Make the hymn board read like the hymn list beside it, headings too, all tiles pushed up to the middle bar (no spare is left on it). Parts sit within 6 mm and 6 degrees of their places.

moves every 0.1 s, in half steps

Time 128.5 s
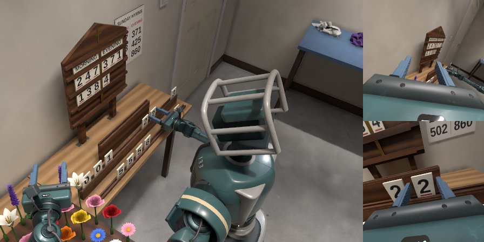C543 R498779558412501547547499588061e608770490 L432685388476504597597502524062e503700290

hold
hold
hold
hold
R500496500500500500494
R500478500
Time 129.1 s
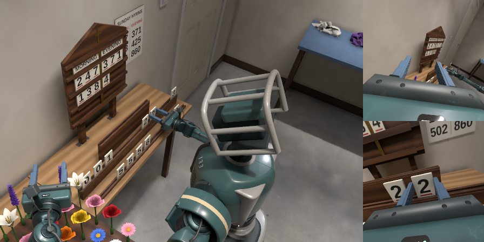C543 R498778558412501548548499588049e608770490 L432685388476504597597502524062e503700290

R498454500
R498428500
R496408501
R482402510498500498500e515446581
R464406522497500497500e491438592
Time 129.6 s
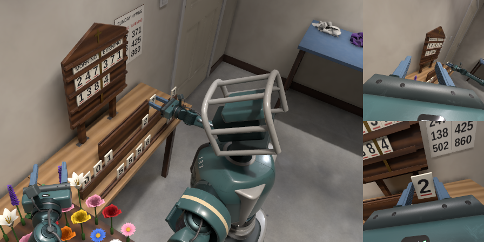C543 R495757559412502548548499588049e614760504 L432685388476504597597502524062e503700290

R446418536496500493500e466426599
R434428547496500491500e449418597
R431432551496500489500e438416585
R431432551494500489500e433416570
R431432551494500489500e430420556
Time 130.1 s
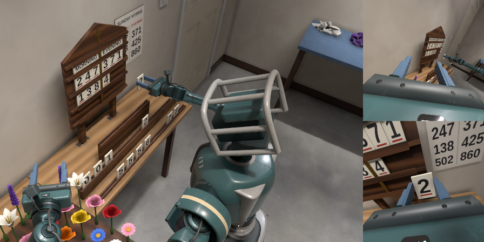C543 R477737572413512548548499588049e600739528 L432685388476504597597502524062e503700290

R435436551496500491500
R444442543496500491500
R454454532496500493500
R473474516
hold
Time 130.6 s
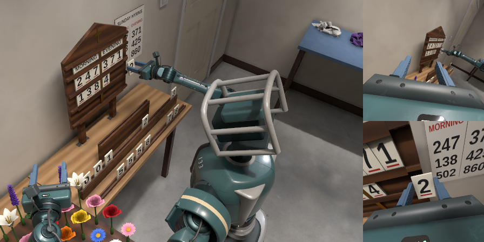C543 R466726581414519548548498588049e585725535 L432685388476504597597502524062e503701290

hold
hold
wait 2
R484498510
R469494517500498500500
R474494514500498502500
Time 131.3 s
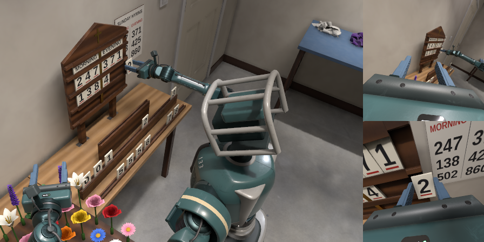C543 R462726583414519547547498588049e581724535 L432685388476504597597502524062e503701290

R487496507503500505500
R491498504508500517500
R488500503514500526500
R487502488510500520500
R486504474
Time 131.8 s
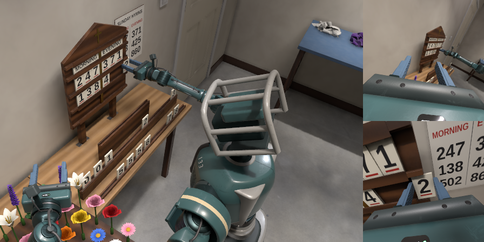C543 R459725583412503547547498588049e577733530 L432685388476504597597502524062e503701290

R482502465
R481502461500500500510
R479502458500500500509
R479502458e479528478
R479500461e479526478
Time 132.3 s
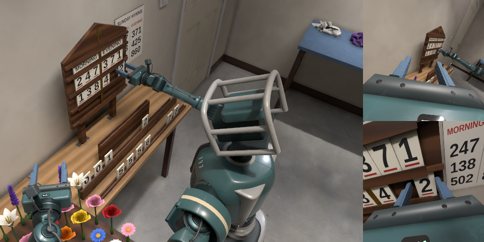C543 R453725572412502547547498588058e572740526 L432685388476504597597502524062e503701290

R479502461500498500500e485514485
R482500463500486500500
R488500464500476500500
R491498467500478500500
R487500466500484500500
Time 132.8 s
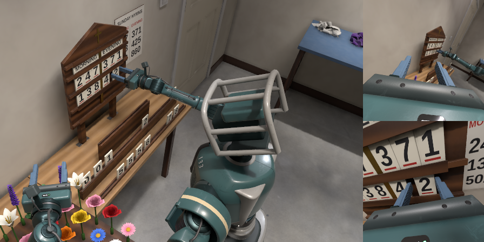C543 R449725562407502536536499593058e573737527 L432685388476504597597502524062e503700290

R486500472
R490500482
R496500491
hold
hold
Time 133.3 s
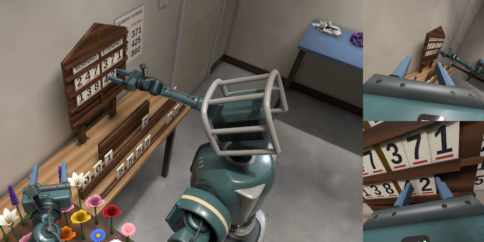C543 R447725558406502533533498594058e572737527 L432685388476504597597502524062e503700290

R524504489
R545506480500498500500
R536504486
R511500496e515486511
Re507476515
